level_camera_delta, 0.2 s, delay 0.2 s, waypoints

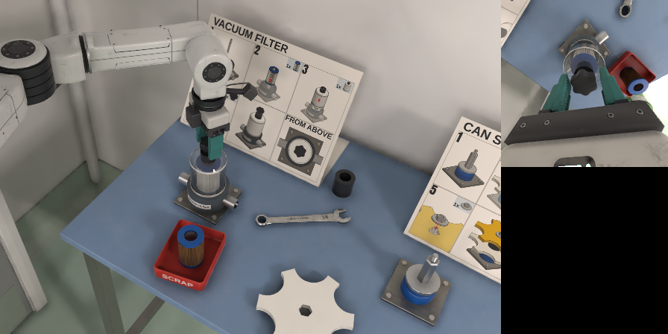R -40 879 862, 0 100 0, 48 0 -88, 50. Camera 1065, 4 74 67, 100 -6 0

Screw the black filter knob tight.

R499500501500489500500
